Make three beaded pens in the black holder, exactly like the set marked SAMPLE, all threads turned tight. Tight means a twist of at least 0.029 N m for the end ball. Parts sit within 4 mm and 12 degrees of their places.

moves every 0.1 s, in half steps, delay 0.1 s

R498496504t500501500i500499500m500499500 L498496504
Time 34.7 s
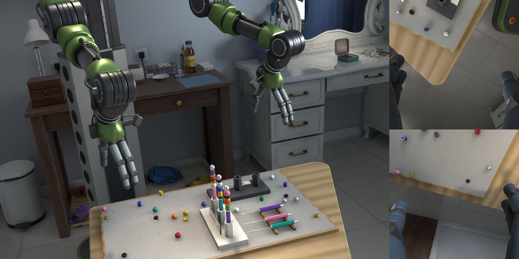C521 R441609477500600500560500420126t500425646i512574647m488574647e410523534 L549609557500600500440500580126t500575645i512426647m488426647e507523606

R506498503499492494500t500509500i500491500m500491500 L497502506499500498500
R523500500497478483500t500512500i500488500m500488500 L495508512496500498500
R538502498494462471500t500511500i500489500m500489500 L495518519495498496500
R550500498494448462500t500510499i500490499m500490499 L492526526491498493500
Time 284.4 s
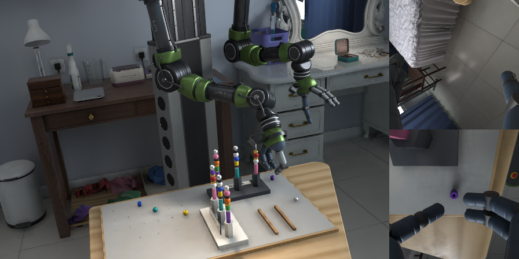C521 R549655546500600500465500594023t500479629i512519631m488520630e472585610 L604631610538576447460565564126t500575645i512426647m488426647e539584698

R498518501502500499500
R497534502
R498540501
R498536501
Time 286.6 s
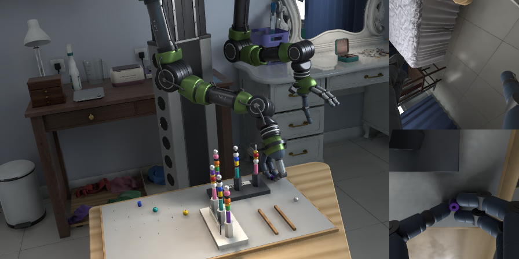C521 R549662546500600500465500594004t500487629i512512631m488506630e473585609 L604631610538576447460565564126t500575645i512426647m488426647e539584698

R498490501t500506498m500500499
R498474501t500504498i500496498
R498450501i500495498
R498424501500504500500
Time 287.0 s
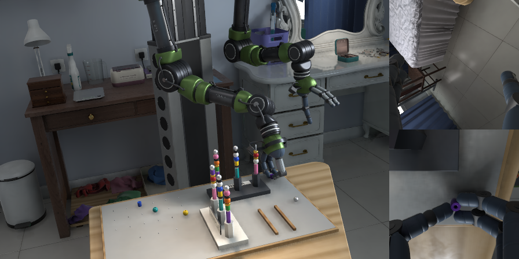C521 R549659546500600500465500594001t500490629i512512631m488506629e472585609 L604631610538576447460565564126t500575645i512426647m488426647e539584698

R495400499500508500500
R489384493500514500500i500494497
R477376481500516500500
R467376468500518500500
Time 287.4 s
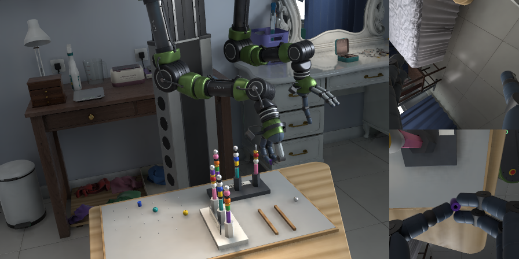C521 R547643545501600500471500596001t500490629i512512631m488506629e471585610 L604631610538576447460565564126t500575645i512426647m488426647e539584698

R456384456500518500500
R446396448500516500500
R446412448501512502500
R453432456501510502500
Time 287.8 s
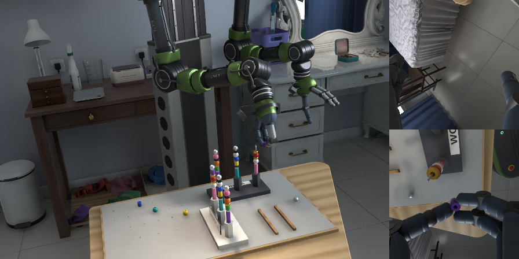C521 R540626538501600500479500598001t500490629i512511631m488506629e471585609 L604631610538576447460565564126t500575645i512426647m488426647e539584698

R465452468
hold
hold
hold
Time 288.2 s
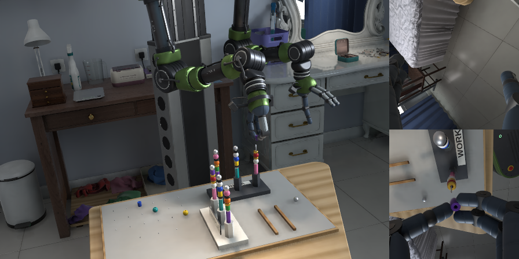C521 R536620534500600501482499598001t500490629i512511631m488506629e471585608 L604631610538576447460565564126t500575645i512426647m488426647e539584698

hold
hold
R495508496
R490518492
R490524492
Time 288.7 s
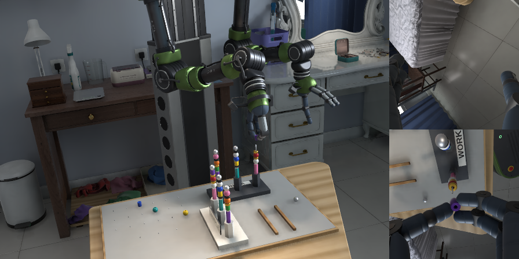C521 R536621533500600500482500598001t500490629i512511631m488506629e471585607 L604631610538576447460565564126t500575645i512426647m488426647e539584698

R492526495
R495526499
R497526502t500502500
R495526503
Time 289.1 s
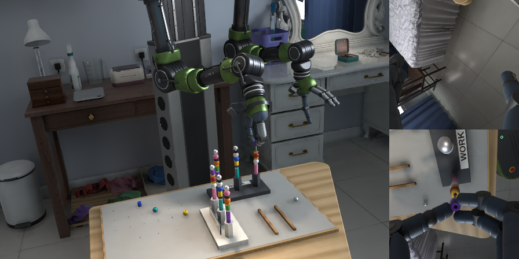C521 R535625532500600501482499598001t500490629i512511631m488506629e470585608 L604631610538576447460565564126t500575645i512426647m488426647e539584698

R496522505
R497514502
R497508502
hold
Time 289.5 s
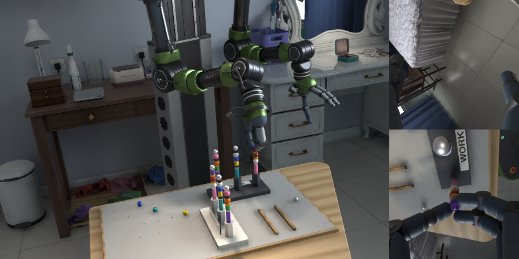C521 R534628532500600501482500598002t500490630i512511631m488506629e470585609 L604631610538576447460565564126t500575645i512426647m488426647e539584698

hold
hold
hold
Rt500501499i500497498
Rt500499500i500499500
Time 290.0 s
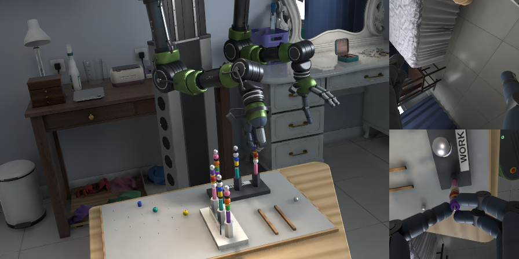C521 R534629532500600500482500598002t500490630i512511631m488506629e470585609 L604631610538576447460565564126t500575645i512426647m488426647e539584698

Rt500498500i500502500m500502500
Rt500497500i500503500m500503500
Rt500496500i500504500m500505500
Rt500493500i500508500m500510501
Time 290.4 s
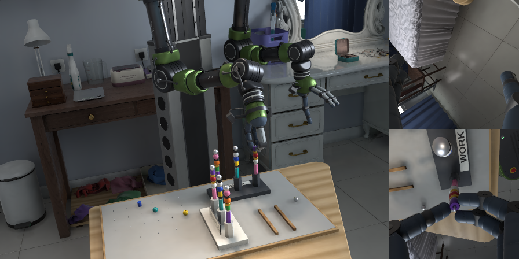C521 R534629532500600500482500598008t500486630i512514631m488508629e470585609 L604631610538576447460565564126t500575645i512426647m488426647e539584698

Rt500493500i500506500m500510501
Ri500504499m500508501
Ri500501499
hold
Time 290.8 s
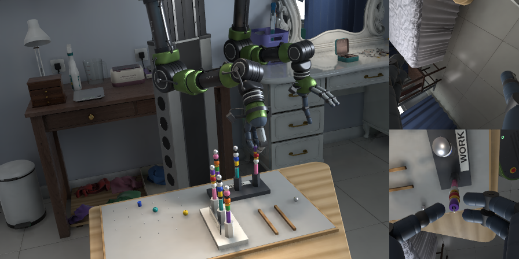C521 R534628532500600500482500598022t500480630i512520631m488518630e470585609 L604631610538576447460565564126t500575645i512426647m488426647e539584698

R500486500m500501500
R503462498
R521452485
R550462463500498500500
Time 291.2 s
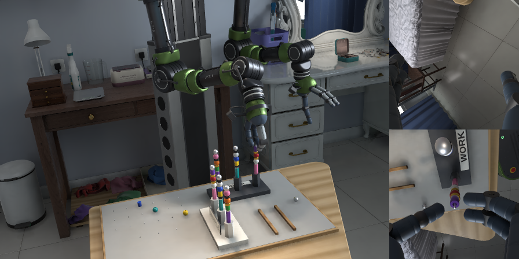C521 R535625532500600500482500598023t500479630i512520631m488519630e471585608 L604631610538576447460565564126t500575645i512426647m488426647e539584698

R573498443
R584542434500496500500
R582580435
R578604440497496499500
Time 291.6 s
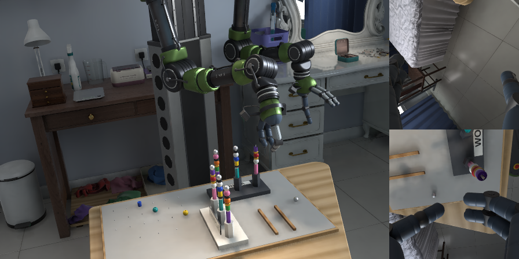C521 R547628522500600501481499598023t500479630i512520631m488519630e481582598 L604631610538576447460565564126t500575645i512426647m488426647e539584698

R571616447497496499500
R564620451
R553610460
R538594470499498498500
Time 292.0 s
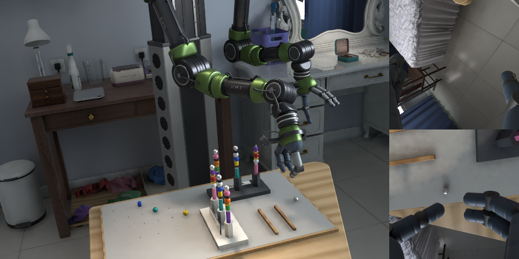C521 R557646514499600500479499598023t500479630i512520631m488519630e491577589 L604631610538576447460565564126t500575645i512426647m488426647e539584698

R523568484
R510542494
R502518499
hold
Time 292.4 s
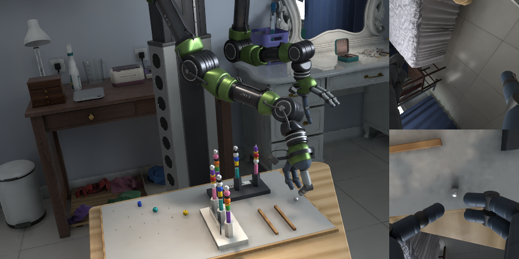C521 R560655512499600500478500598023t500479630i512520631m488519630e496573585 L604631610538576447460565564126t500575645i512426647m488426647e539584698

hold
hold
R498518501499498498500
R498534504
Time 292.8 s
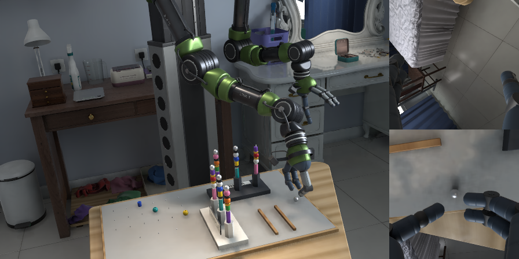C521 R560655512500600500478500598023t500479630i512520631m488519630e496573585 L604631610538576447460565564126t500575645i512426647m488426647e539584698

R498542504
R498536504
R499524503
hold
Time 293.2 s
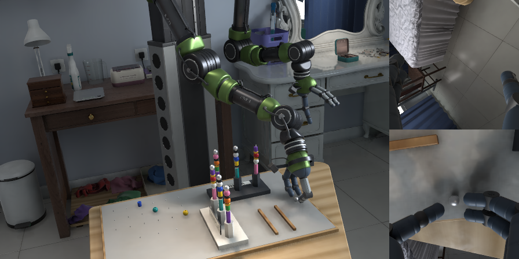C521 R560661512500600500477500597023t500479630i512520631m488519630e497572583 L604631610538576447460565564126t500575645i512426647m488426647e539584698

R498504501
hold
hold
Rt500505500i500495500m500495500
hold
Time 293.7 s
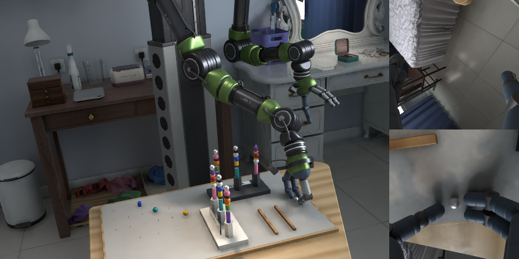C521 R560662512500600499477501597021t500480630i512519631m488518630e497572583 L604631610538576447460565564126t500575645i512426647m488426647e539584698

Rt500505500i500495500m500495500
Rt500505500i500495500m500495500
Rt500505500i500495500m500495500
Rt500505500i500495500m500495500
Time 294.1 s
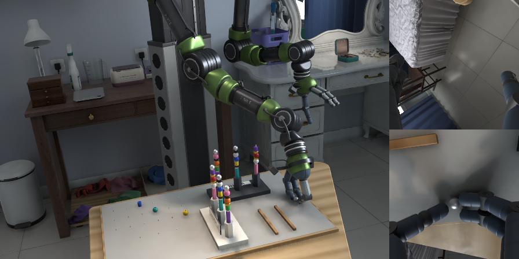C521 R560662512500600499477501597009t500486629i512513631m488512631e497572583 L604631610538576447460565564126t500575645i512426647m488426647e539584698

Rt500503500i500498500m500495500
Rt500499500i500500499m500495500
Ri500500499m500495500
Rt500502499i500497499m500500499
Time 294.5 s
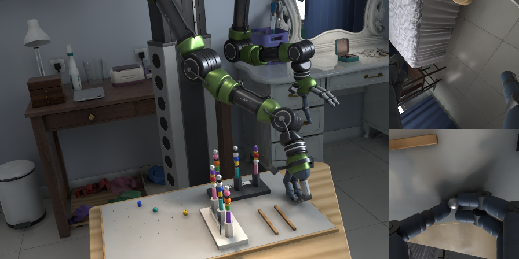C521 R560662512500600499477501597006t500487629i512512631m488506631e497572583 L604631610538576447460565564126t500575645i512426647m488426647e539584698

Rt500505498i500496498m500500498
hold
R497490502i500496498
R496470505
